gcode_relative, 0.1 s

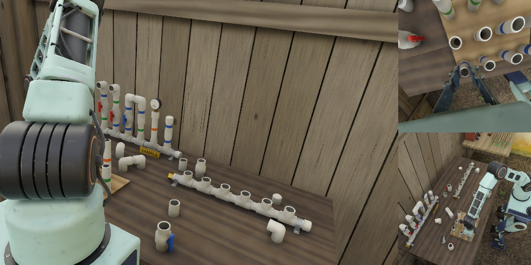R 306 434 70, -2 -2 -100, 1 -100 2, 26. Base. Camera -177 -302 564, 85 36 -37, 43 -89 12

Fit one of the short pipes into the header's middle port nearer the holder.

G91 G1 X0.0 Y0.0 Z6.9 A0.0 B0.0 C0.0 S13.5
